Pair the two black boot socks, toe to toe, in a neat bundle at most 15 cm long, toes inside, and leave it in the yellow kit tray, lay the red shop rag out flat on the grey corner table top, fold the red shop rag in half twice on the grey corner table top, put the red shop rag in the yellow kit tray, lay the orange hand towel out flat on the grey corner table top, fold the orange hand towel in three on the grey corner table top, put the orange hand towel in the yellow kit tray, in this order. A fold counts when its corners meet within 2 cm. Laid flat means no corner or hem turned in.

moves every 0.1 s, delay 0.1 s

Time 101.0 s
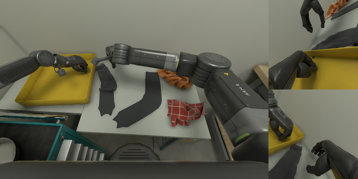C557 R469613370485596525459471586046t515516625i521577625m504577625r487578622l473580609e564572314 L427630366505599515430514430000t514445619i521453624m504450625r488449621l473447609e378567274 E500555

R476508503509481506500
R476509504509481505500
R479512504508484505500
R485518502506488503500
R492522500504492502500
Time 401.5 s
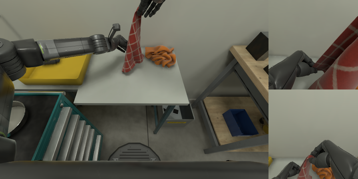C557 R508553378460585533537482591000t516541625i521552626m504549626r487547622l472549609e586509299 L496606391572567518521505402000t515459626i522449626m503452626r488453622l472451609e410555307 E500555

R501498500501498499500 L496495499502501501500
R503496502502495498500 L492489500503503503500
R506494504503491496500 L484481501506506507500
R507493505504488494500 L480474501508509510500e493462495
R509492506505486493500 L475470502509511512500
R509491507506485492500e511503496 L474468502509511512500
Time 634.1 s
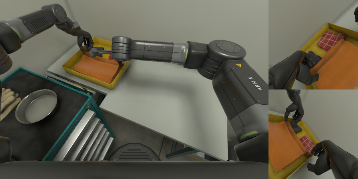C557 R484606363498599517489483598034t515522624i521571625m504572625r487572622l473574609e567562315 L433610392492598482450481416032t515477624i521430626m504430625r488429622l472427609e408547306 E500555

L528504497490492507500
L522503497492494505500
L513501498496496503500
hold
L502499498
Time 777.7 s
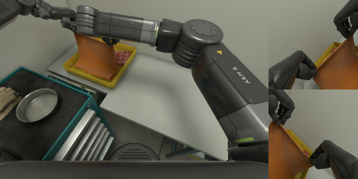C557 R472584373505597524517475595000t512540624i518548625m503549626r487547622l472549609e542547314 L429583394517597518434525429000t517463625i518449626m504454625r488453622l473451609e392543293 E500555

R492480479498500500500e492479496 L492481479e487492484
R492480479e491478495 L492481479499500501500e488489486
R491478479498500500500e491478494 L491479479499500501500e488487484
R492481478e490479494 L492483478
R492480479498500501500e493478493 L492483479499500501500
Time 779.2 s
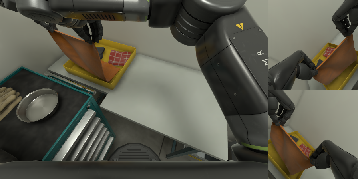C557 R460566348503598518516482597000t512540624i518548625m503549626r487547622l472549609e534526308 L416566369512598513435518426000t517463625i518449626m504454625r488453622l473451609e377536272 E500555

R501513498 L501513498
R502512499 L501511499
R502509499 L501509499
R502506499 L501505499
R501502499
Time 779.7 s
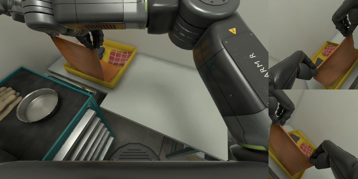C557 R460572347503598517516483597000t512540624i518548625m503549626r487547622l472549609e534529309 L416572368512598513435517426000t517463625i518449626m504454625r488453622l473451609e376538271 E500555

hold
hold
hold
hold
hold
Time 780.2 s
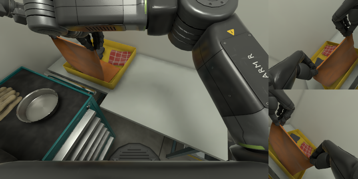C557 R459573347503599517516483597000t512540624i518548625m503549626r487547622l472549609e534529309 L416572368512598513435518426000t517463625i518449626m504454625r488453622l473451609e376539271 E500555

hold
hold
hold
hold
hold
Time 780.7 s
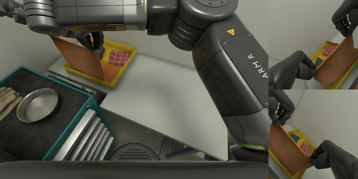C557 R459573347503598517516483597000t512540624i518548625m503549626r487547622l472549609e534529309 L416572368512598513435518426000t517463625i518449626m504454625r488453622l473451609e376539271 E500555

hold
R503500501 L503500502
R505502505 L505502506
R508505510501500500500 L507504510501500500500
R510506514 L509505513
R511507515501500500500 L510506515
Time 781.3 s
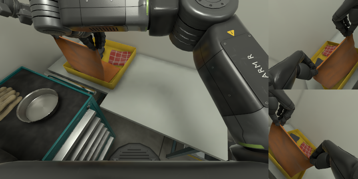C557 R461574350503598518516482597000t512540624i518548625m503549626r487547622l472549609e535530310 L417574371512598513435518426000t517463625i518449626m504454625r488453622l473451609e377539273 E500555

R511507515501500500500 L510507516501500499500
R510508514502500500500 L510508515
R510508514 L509509514502500499500
R510509514502500500500 L509509514
R510510514e504516505 L509510513502499499500
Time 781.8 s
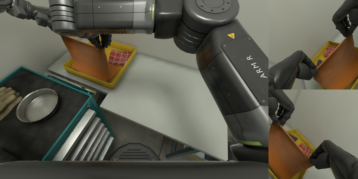C557 R465578358503598519516480597000t512540624i518548625m503549626r487547622l472549609e538533312 L422578379513598515435520427000t517463625i518449626m504454625r488453622l473451609e381540280 E500555

R510511513502500500500 L510510514
R510511513502500500500 L509510514502500499500
R510510514 L509510514
R509510514501500500500 L509510513501500499500
R509510514502500500500e503519503 L509510513501500499500
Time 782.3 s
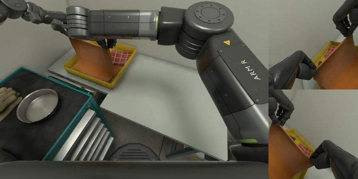C557 R469584365504598522516478596000t512540624i518548625m503549626r487547622l472549609e542539314 L425584386515597517435522427000t517463625i518449626m504454625r488453622l473451609e385543286 E500555

R509510513 L509510513e510505513
R508509510 L507508511
R506504508501500500500 L506504508501499500500
R504502503 L503502504
L502500501501500500500
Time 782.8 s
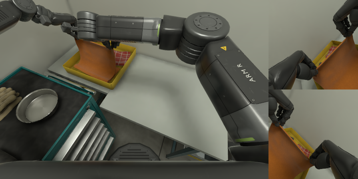C557 R472588371504597523516476596000t512540624i518548625m503549626r487547622l472549609e544544314 L428588391516597518436524427000t517463625i518449626m504454625r488453622l473451609e389545291 E500555

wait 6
R501499499
hold
R501498499
R501496499
R502494499
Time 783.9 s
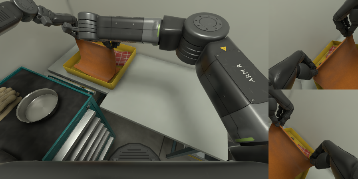C557 R472588371504597524516476596000t512540624i518548625m503549626r487547622l472549609e544545315 L429588392516597518436524427000t517463625i518449626m504454625r488453622l473451609e390545291 E500555

R502492499
R502492499
R501491500
R501492500
R501492499
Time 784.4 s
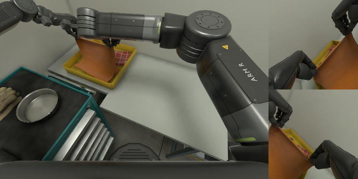C557 R472586371504597524516476596000t512540624i518548625m503549626r487547622l472549609e544543315 L429588392516597518436524427000t517463625i518449626m504454625r488453622l473451609e390545291 E500555

R501494499
R501495499
hold
hold
hold
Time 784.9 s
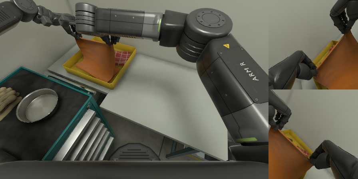C557 R472583372504597524516476596000t512540624i518548625m503549626r487547622l472549609e544542314 L429588392516597518436524427000t517463625i518449626m504454625r488453622l473451609e390545291 E500555

R501501498 L500497498
R501503497 L500495497500499500500
R500506497500499500500 L499492496
R500507496 L499491496500499500500
R500506496500498500500 L499492496500499500500
R500505497 L499494496
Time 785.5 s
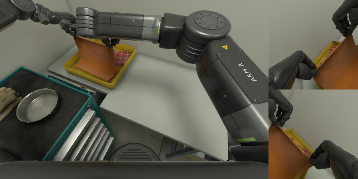C557 R472586371504597524515476596000t512540624i518548625m503549626r487547622l472549609e544543315 L428586391516597518436524427000t517463625i518449626m504454625r488453622l473451609e389544290 E500555

L500496497
hold
L501498499
hold
hold
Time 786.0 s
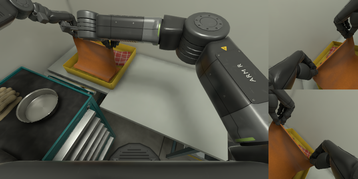C557 R471587371504597524514476596000t512540624i518548625m503549626r487547622l472549609e544544315 L427585390516597518437524426000t517463625i518449626m504454625r488453622l473451609e388544289 E500555

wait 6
R503501501 L502500501
R504503504 L504503504
R507507508501500500500 L506507509501500500500
R508509511 L508510512
R509511513501500500500 L508511513
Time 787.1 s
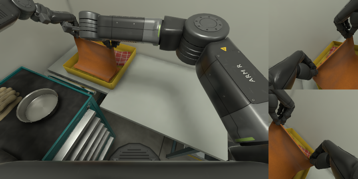C557 R472589372504597524514476596000t512540624i518548625m503549626r487547622l472549609e544545315 L428587392516597518437524426000t517463625i518449626m504454625r488453622l473451609e390545291 E500555

R509511513501500500500e502515501 L508510513501499500500
R508510512e501516501 L508510512501499499500
R508510511502500500500 L508510511502500499500
R508510511 L507510510
R507511510502500500500 L507510510502500499500
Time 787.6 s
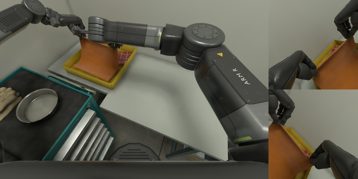C557 R476594379504597525514474596000t512540624i518548625m503549626r487547622l472549609e546551315 L432592399517597520437526426000t517463625i518449626m504454625r488453622l473451609e395549297 E500555

R507511510502500500500 L506510510
R507510510502500500500 L506510510502500499500
R506509508502500500500 L506508508
R505506505 L505505506
R504502502 L503502502501499500500
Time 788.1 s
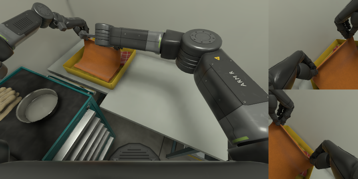C557 R478600384504596528514472595000t512540624i518548625m503549626r487547622l472549609e546554315 L434598404519596522438529427000t517463625i518449626m504454625r488453622l473451609e401553301 E500555

hold
hold
L501498498500500500500
R501499499
hold
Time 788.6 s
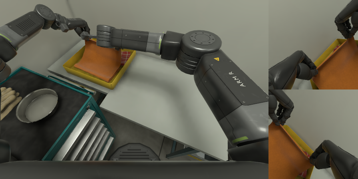C557 R479601385504596529514471595000t512540624i518548625m503549626r487547622l472549609e547555315 L435599405519596522438529427000t517463625i518449626m504454625r488453622l473451609e401554301 E500555

R500499497 L500498498
R499498494 L499498494
R497497489499500500500 L496497489499500501500e492493496
R495496485498500500500 L495496485
R493496482497500500500 L493496483498500502500
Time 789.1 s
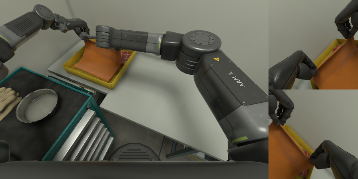C557 R478601383504596528514471595000t512540624i518548625m503549626r487547622l472549609e547555315 L434599403518596522438529427000t517463625i518449626m504454625r488453622l473451609e400553300 E500555

R492498481 L493498481
R491499481498500501500 L492499481498501502500
R491501480498501501500 L491501480
R491502479497501501500 L491502480498501502500
R490503478497501500500 L491503480498501502500
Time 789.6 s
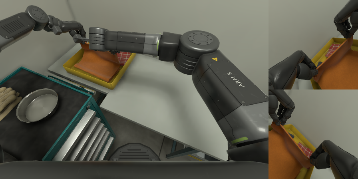C557 R474600375504597525515475596000t512540624i518548625m503549626r487547622l472549609e545555315 L430598395516597519437525427000t517463625i518449626m504454625r488453622l473451609e392550294 E500555

R491505479497501500500 L491505481498501502500
R491508480 L491508482498501501500
R491511481498501501500 L492511483498501502500
R491512482497501500500 L493513483498501502500
R492512483497501500500 L493513484498501502500
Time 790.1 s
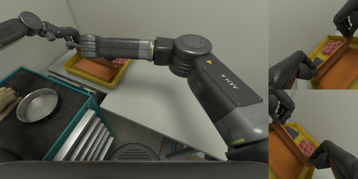C557 R468604365503598520517479596000t512540624i518548625m503549626r487547622l472549609e541559314 L425603386513598516435520427000t517463625i518449626m504454625r488453622l473451609e385551287 E500555

R493512483497501500500 L493514485497501502500
R494513485497501501500 L494514486497501502500e496502496
R495514488497501501500 L495515489498501502500e497502496
R496515490497500501500 L496514490498500502500
R496514491497500501500 L496515491498500502500
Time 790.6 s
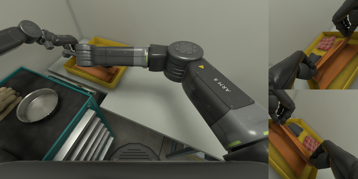C557 R465611359503599516518484597000t512540624i518548625m503549626r487547622l472549609e538562313 L422610380511599512433516427000t517463625i518449626m504454625r488453622l473451609e383552284 E500555

R497512491 L497513492498500502500
R498510492498501500500 L498511493
R499506495 L499506495499501501500
R500502497499500500500
hold
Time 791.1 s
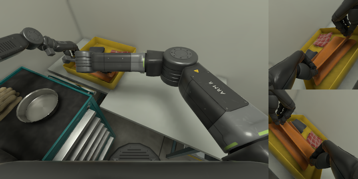C557 R463617355503599512519487597000t512540624i518548625m503549626r487547622l472549609e536565312 L420616377509599509432513427000t517463625i518449626m504454625r488453622l473451609e382553283 E500555

hold
hold
R503495502 L503494502501499500500
R505489505501500500500 L504488505
R508482510502499500500 L507481509502499499500
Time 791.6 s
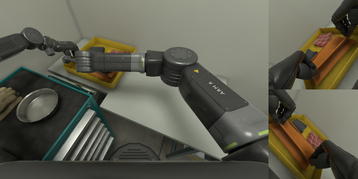C557 R463616356503599512519488597000t512540624i518548625m503549626r487547622l472549609e536565312 L420615378509599509433513427000t517463625i518449626m504454625r488453622l473451609e382553283 E500555

R510478513503499500500 L508476512502499499500
R511476516503498500500e509485504 L509473514502499498500
R511476516e506483504 L510473514502498498500
R512477517503499499500 L510476515502498498500
R513480519503499499500 L511479517502499498500e512492512
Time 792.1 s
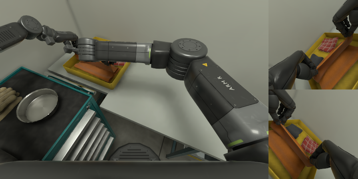C557 R467606363503599516517484597000t512540624i518548625m503549626r487547622l472549609e540560314 L424605384511599512434517426000t517463625i518449626m504454625r488453622l473451609e385551287 E500555

R513484521504499499500 L512483520503499498500e515496517
R514487523503499500500 L513485522503499498500
R515488524504499500500 L513487523503499498500
R515489524504499500500 L513488522503499498500
R513492523504499499500 L513491522503499498500
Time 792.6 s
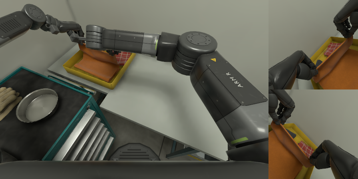C557 R473599374503598521515478597000t512540624i518548625m503549626r487547622l472549609e544556315 L429597395515598516436522426000t517463625i518449626m504454625r488453622l473451609e392549293 E500555

R513497522503500499500 L512495521503499498500
R512502520503500500500 L511502520
R512507520503500500500 L511506520503500499500
R512509519503500500500 L512508519503500498500
R511510518503500500500 L511508518503500498500
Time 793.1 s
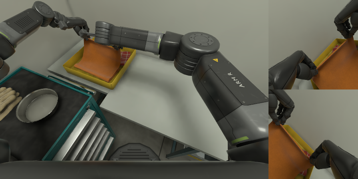C557 R479600385504596526514474595000t512540624i518548625m503549626r487547622l472549609e546556315 L435598405517596520437527427000t517463625i518449626m504454625r488453622l473451609e402552302 E500555

R509511515503500500500 L509509514
R508513511 L507509511
R506514508e497506499 L506510508501499500500
R505513506e497505499 L505510507
R504511505 L504509505
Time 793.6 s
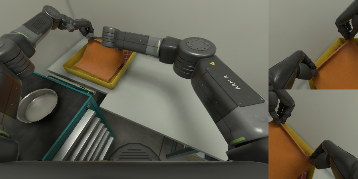C557 R482607392505596528514471595000t512540624i518548625m503549626r487547622l472549609e546560315 L438603412519596522438529427000t517463625i518449626m504454625r488453622l473451609e413557308 E500555

R503508503 L504506503
R503504501
hold
hold
hold
hold
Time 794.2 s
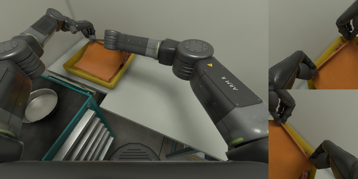C557 R482609393505596529514471595000t512540624i518548625m503549626r487547622l472549609e545561315 L439605414519596522438529427000t517463625i518449626m504454625r488453622l473451609e419559310 E500555

hold
L501498497
L501498496
hold
hold
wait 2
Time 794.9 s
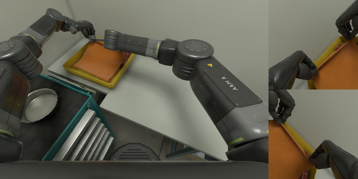C557 R483610393505596529514471595000t512540624i518548625m503549626r487547622l472549609e545561315 L439605413519596522438529427000t517463625i518449626m504454625r488453622l473451609e418559310 E500555

R500499496 L500499495
R498499492 L498499491499500501500
R495499487499500500500 L495499486
R493499484498500500500 L493498483499500501500e475494490
R492500482 L492499481499500501500e474493488
R492500481498500501500 L493500481498500501500
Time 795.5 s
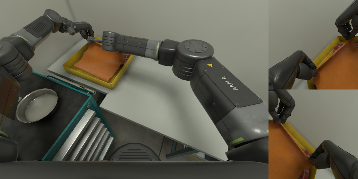C557 R481610389505596527514472595000t512540624i518548625m503549626r487547622l472549609e545561314 L437606409518596521438528427000t517463625i518449626m504454625r488453622l473451609e410558306 E500555

R493502481498500501500 L493502481498501501500
R493502482497500501500 L493502482498501502500
R492503483 L492503483
R491503483498500500500 L493503483499500502500
R492503482498501500500 L493503483498501501500
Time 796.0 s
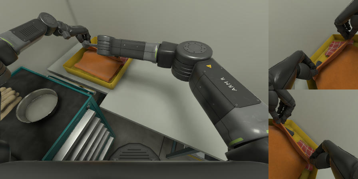C557 R476611381504597524515476596000t512540624i518548625m503549626r487547622l472549609e545562314 L433607401516597519437524427000t517463625i518449626m504454625r488453622l473451609e399556300 E500555

R492503482497501500500 L493503483498501501500
R492504482e494500498 L493505484498501501500
R493505483498501501500 L493506484498501502500
R493505483498501501500 L493507484498501502500
R493506483497501501500 L493507484498501502500
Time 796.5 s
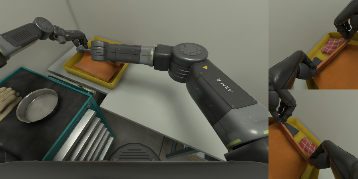C557 R472614373504598520517479596000t512540624i518548625m503549626r487547622l472549609e542564314 L429611393513598515435520427000t517463625i518449626m504454625r488453622l473451609e392556294 E500555

R493506483497500500500 L493508484498501502500
R493506484497501500500 L493508485498501502500
R493506484 L494509485498501502500
R493506485498501501500 L494508486e493498493
R494505486498500501500 L495507487498500501500e494498494
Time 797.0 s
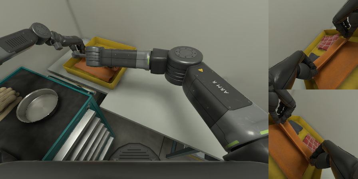C557 R468617366503599516518483597000t512540624i518548625m503549626r487547622l472549609e540566313 L425615387511599512433517427000t517463625i518449626m504454625r488453622l473451609e389556290 E500555

R495505487497500501500 L495506488498500502500
R496505487 L496507488
R496504488498501500500 L496507489
R496504490 L496506491499500501500
R497503492 L498504493
